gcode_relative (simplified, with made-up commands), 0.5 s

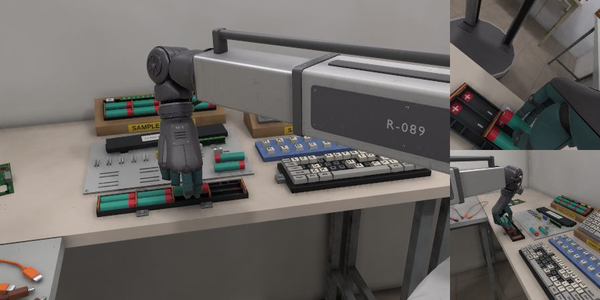R 618 211 26, 23 -7 -97, -92 30 -24, 13, tips 15 33 121, 24 62 123, 6 62 122, -8 28 65, -17 31 57. Base. Camera -117 513 494, 80 -41 -44, -47 -88 -4

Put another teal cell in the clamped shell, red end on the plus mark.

G91 G1 X0.3 Y0.6 Z-10.5 A-0.6 B0.4 C0.0 S0.6
